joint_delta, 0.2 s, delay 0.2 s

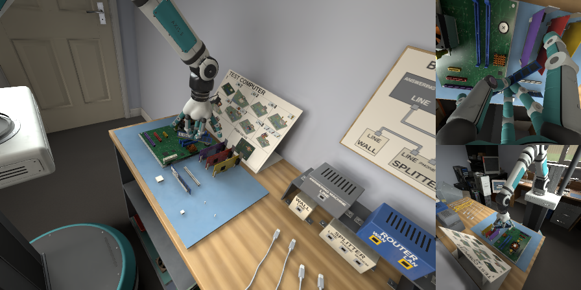R joints 7 32 104 -2 46 129, 581 -74 125, -3 -2 -100, -71 -71 3, 1, tips 0 -6 145, 92 -30 144, 5 7 147, -6 8 148, -95 -31 143. Torso joints 671. Base. Camera 206 -556 581, 57 54 -62, 77 -62 17

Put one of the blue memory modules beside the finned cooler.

R418577411487506222508t500518488i497501501m486481484r513484486l496499497 B500500500
